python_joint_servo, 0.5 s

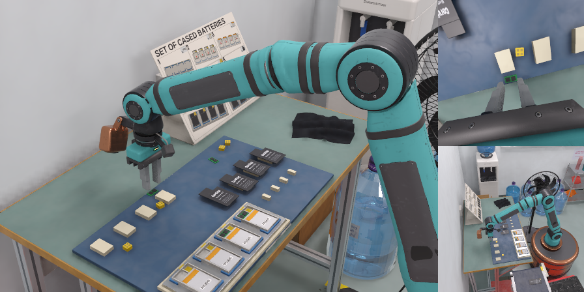R joints -4 18 98 0 64 8, 801 47 48, 0 0 -100, 7 100 0, 27. Camera 34 904 863, 47 -71 -53, -84 -55 0
arm.servo_j([-0.067, 0.317, 1.705, 0.000, 1.118, 0.138])
arm.gripper.move(0.027)

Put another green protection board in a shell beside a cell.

arm.servo_j([-0.066, 0.330, 1.729, 0.000, 1.081, 0.138])
